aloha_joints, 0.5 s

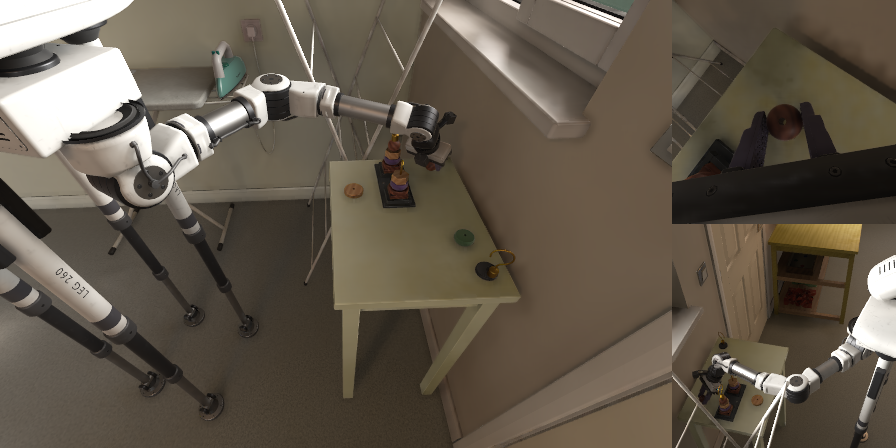R joints -74 91 96 78 121 73 -75, 788 461 44, 25 51 -82, 90 -43 0, 35. Torso joints 575. Base. Camera 707 -333 580, -18 66 -73, 97 25 -2
[-1.293, 1.589, 1.668, 1.367, 2.120, 1.281, -1.309, 0.32, 0.575, 0.000, 0.000, 0.000]

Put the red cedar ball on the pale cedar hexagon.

[-1.380, 1.731, 1.527, 1.486, 1.958, 1.343, -1.126, 0.27, 0.575, 0.000, 0.000, 0.000]
